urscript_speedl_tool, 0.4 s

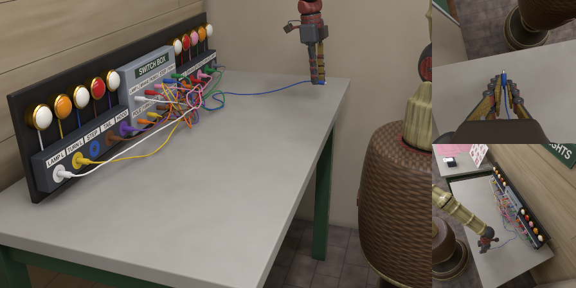R 306 456 1486, 12 99 -6, -50 1 -87, 12. Base. Camera 1331, -2 42 91, 100 4 0

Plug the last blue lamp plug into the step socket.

speedl(in_tool([-0.072, 0.232, -0.110, 0.16, 0.01, -1.12]), a=5)
rq_move(242)
set_base([0.000, 0.000, 0.000])
